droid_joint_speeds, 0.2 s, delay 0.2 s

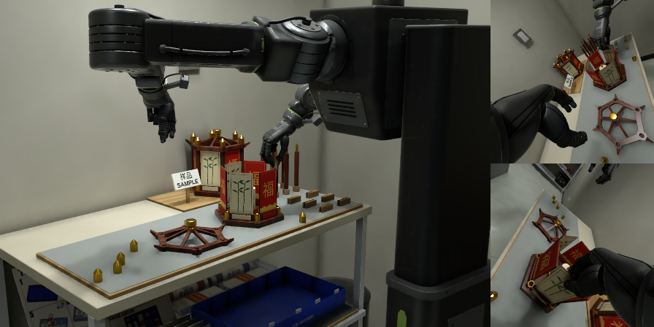R joints 94 40 -121 105 85 -24 -9, 491 -80 167, 10 -3 -99, 30 95 0, 0, tips 14 36 103, 19 48 104, 4 48 102, -8 34 55, -18 33 50. L joints 117 81 -123 122 91 -45 -2, 450 275 285, 0 0 -100, -76 65 0, 43, tips 12 -11 104, 20 -67 105, 6 -67 105, -8 -34 55, -18 -33 50. Torso joints 822. Base. Camera -704 883 507, 79 -57 -22, -58 -81 0

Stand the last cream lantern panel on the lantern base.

[-0.02, -0.01, 0.01, -0.03, 0.11, -0.01, -0.08, 1.00, 0.000, 0.000, 0.000, 0.000, 0.000, 0.000, 0.000, 0.000, 0.000, 0.000, 0.000, 0.000, 0.000, 0.000, 0.000, 0.00, 0.00, 0.00, 0.00, 0.00, 0.00, 0.00, 0.46, 0.000, 0.000, 0.000, 0.000, 0.000, 0.000, 0.000, 0.000, 0.000, 0.000, 0.000, 0.000, 0.000, 0.000, 0.000, 0.000, 0.000, 0.000, 0.00]
